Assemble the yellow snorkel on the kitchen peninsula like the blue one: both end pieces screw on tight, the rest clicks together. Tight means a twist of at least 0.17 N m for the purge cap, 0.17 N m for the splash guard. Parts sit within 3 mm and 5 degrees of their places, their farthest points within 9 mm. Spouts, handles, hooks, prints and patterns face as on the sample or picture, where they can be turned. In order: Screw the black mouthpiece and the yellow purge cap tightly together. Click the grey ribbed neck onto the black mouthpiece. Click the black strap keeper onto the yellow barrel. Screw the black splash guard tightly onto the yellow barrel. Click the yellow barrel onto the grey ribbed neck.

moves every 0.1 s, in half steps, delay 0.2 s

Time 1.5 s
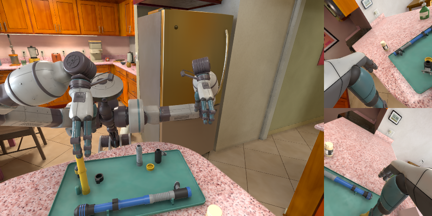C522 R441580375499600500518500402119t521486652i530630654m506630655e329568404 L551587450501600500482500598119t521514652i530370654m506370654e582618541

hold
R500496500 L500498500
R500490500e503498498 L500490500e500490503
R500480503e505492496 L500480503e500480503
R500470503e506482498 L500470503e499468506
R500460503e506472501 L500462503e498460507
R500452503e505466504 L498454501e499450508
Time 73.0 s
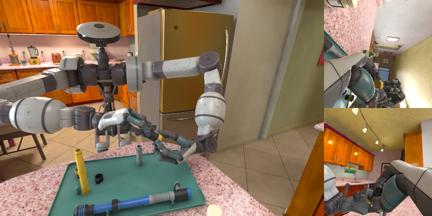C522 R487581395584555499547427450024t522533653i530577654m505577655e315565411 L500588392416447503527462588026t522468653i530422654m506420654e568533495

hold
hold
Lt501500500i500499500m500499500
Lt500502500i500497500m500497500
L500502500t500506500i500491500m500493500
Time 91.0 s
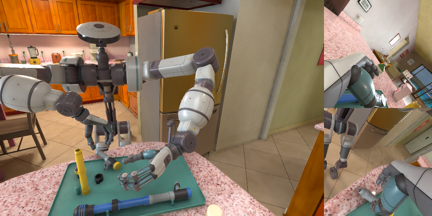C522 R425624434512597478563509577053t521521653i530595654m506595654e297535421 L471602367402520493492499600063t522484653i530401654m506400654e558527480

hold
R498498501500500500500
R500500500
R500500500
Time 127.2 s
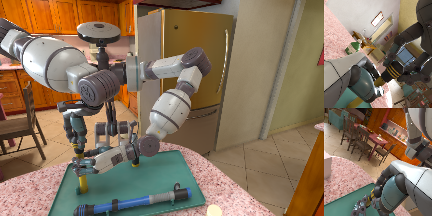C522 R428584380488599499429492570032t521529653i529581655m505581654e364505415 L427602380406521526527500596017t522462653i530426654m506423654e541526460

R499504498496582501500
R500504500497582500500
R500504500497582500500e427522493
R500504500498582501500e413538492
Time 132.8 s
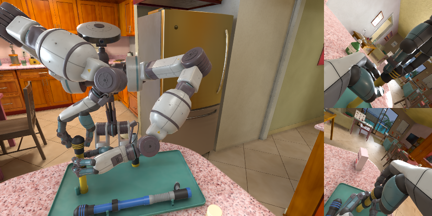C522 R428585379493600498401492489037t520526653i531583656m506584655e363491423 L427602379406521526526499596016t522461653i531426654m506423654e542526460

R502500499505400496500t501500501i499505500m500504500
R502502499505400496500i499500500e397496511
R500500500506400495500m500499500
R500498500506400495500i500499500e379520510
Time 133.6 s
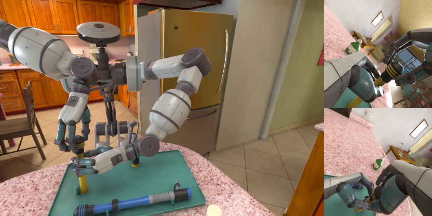C522 R430585379496600501491500400048t521523653i530592655m506592654e327491427 L427602380406521526526499596017t522461653i531426654m506423654e542526460

R499500498506418495500
R500500500506424495500
R500500500506426495500e454560493
R499502498508428497500 Lt502468488m500512495
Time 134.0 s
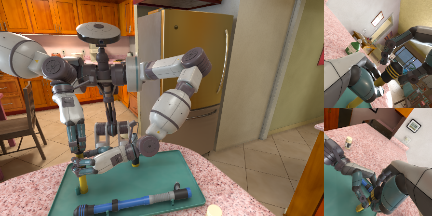C522 R429585380496600503553505415048t521524653i530592655m506592654e308501428 L427602380406522526526499596017t522461653i531426654m506423654e542526460

R499502498508428497500
R497506500508428497500
R498502497508428497500e502574470
R499502498509424498500
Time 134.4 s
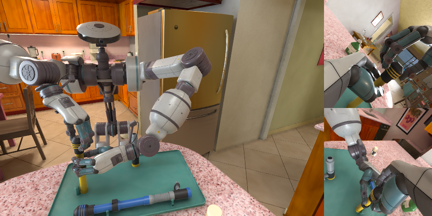C522 R430584381495600505588507453048t521524653i530592655m506592654e301514426 L427602380406521526527499596017t523461653i531426654m506423654e541526460

R500502500509418498500e538566461
R500504500509412498500
R500502500509406498500e574550455
R500502500510400500500
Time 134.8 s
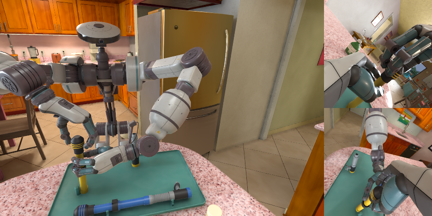C522 R429585381494600506600506505048t521524653i530592655m506592654e304528419 L427602380406522526527499596016t523461653i531426654m506423654e541526460

R500500500510398500500e604528458
R500502500510398500500
R500502500508400501500e611512470
R499502498508400501500
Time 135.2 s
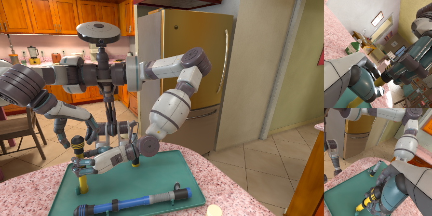C522 R428585381492600505574503567048t521524653i530592655m506592654e320537411 L427602380406521526527499596016t523461653i531426654m506423654e541526460

R499500498508398501500e605488485
R502502499507402502500e596448497
R503498498505410504500e589390514
R502496499504416502500e589360530
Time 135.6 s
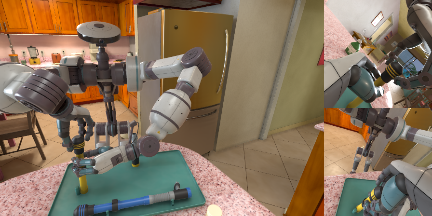C522 R428585380491599504512498599048t521524653i530592655m506592654e340539406 L427602380406521526527499596016t523461653i531426654m506423654e541526460

R500498500504412502500e586366540
R499496498506408501500e575390541
R500500497504420502500e550432529 L500504500
R499500496503440500500e525460519
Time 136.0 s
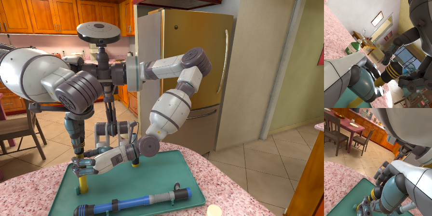C522 R428585380490599501452494587048t521524653i530592655m506592654e357516411 L427602380406521526527499596016t523461653i531426654m506423654e542526460

R499500496501468502500
R498500497500488500500
hold
hold
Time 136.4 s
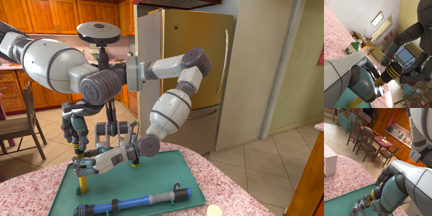C522 R428584379490599499419492558048t521524653i530592655m506592654e363506415 L427602380406521526527500596016t523461653i531426654m506423654e542526460

Rt500502500i500498500m500499500
Rt500506500i500495500m500495500
hold
Rt500505500i500495500m500495500
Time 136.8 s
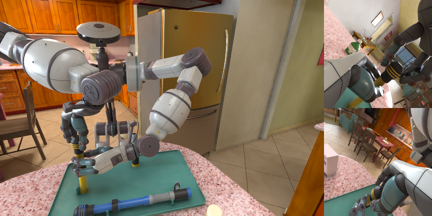C522 R428585379490599499419492557047t521524653i530592655m506592654e363506415 L427602380406521526527499596016t523461653i531426654m506423654e542526460

Rt500499500i500495500m500495500
Rt500499500i500495500m500495500
Ri500498500m500495500
Ri500501500m500499500
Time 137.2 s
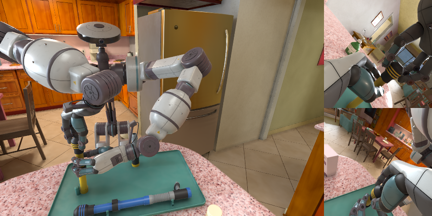C522 R428585379490599499419492558037t521528654i530586655m506586654e363506415 L427602380406521526527499596017t523462653i531426654m506423654e542526460

Rt501515497i500493498m500498499
Rt503528492i500484495m500494497
Rt503532490i500480494m501491496
Rt503529491
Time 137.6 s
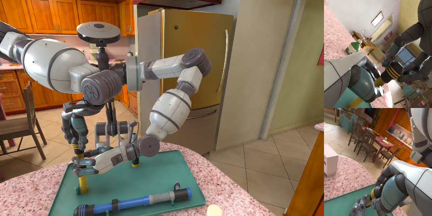C522 R428585379490599499419492558034t521529653i530583654m506584654e363506415 L427602380406521526527499596017t523462653i531426654m506423654e542526460

R500500500500502500500t502524494i499484496m501491498
R500500500498516501500
R500500500498534501500e499504498
R500500500497556502500
R500500500496572501500t502526493i499483495m500491497
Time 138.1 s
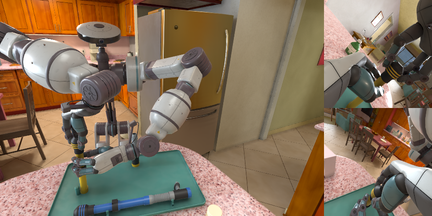C522 R428585379489599499423492563032t521530653i530583654m506583654e363506415 L427602380406521526527499596017t523462653i531426654m506423654e542526460

R498500501496582501500t503530491i499481494m500490496e459528486
R498500501496584501500t503533490i499479493m500489496
R498500501496582501500t503535489i499478493
R501500502494582499500m501489496e428518495
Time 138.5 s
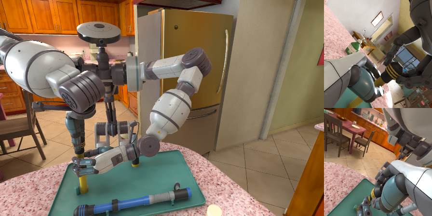C522 R428585380487599501464494593032t521530653i530582654m505583654e359509413 L427602380406521526527500596017t523462653i531426654m506423654e542526460

R502500503494584499500e408536492
R501500502494584499500e397552491
R500502500496582498500e395558495
R500502500496582498500e394560501
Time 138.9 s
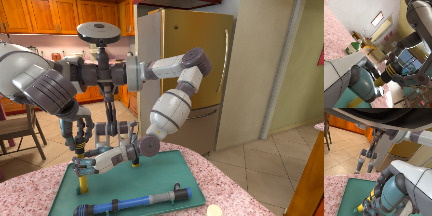C522 R428585381487599504521499598032t521530653i530582654m505583654e346514412 L427602380406521526527500596017t523462653i531426654m506423654e542526460

R500500500494584499500
R503500500494584499500
R504500502494584499500e417476534
R504500499494582499500
